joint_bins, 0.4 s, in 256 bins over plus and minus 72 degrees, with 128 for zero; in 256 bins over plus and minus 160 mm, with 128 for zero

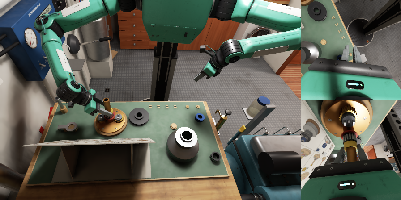R joints 54 62 -73 97 -67 69 -85, 507 -282 1030, -19 61 -77, -95 -30 0, 40. L joints 96 57 -110 138 -81 58 -43, 338 144 1143, -20 -37 -90, -89 46 1, 14. Torso joints 835. Base. Camera 980 -78 1685, -65 0 -76, -7 100 6

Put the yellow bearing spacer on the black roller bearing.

128 128 128 128 128 128 128 127 128 128 128 128 128 128 128 32 128 128 128 128
